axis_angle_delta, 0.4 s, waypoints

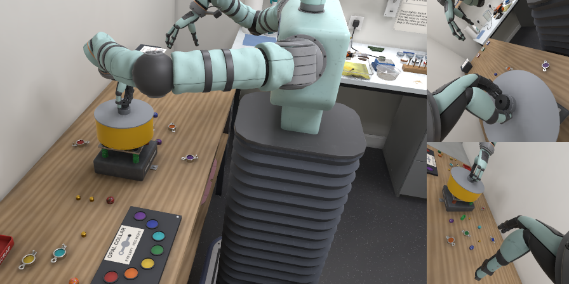R 398 -237 301, 0 0 -100, 87 50 0, 81, tips 13 -10 103, 18 89 104, 3 90 105. L 497 95 229, 1 13 -99, 11 99 13, 37, tips 13 -14 104, 18 -64 105, 4 -64 105. Base. Camera 99 1081 822, 10 -82 -57, -98 -17 7

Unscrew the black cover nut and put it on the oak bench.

right position: 0.0 -0.1 0.0; thumb: 0.0 0.0 0.0; index: 0.0 0.0 0.0; middle: 0.0 0.0 0.0
left position: 0.0 -0.1 0.0; rotation: -0.01 0.01 -1.00 51.8; gripper: 3.7; thumb: 0.0 0.0 0.0; index: 0.0 0.0 0.0; middle: 0.0 0.0 0.0
base: 0.0 0.0 0.0
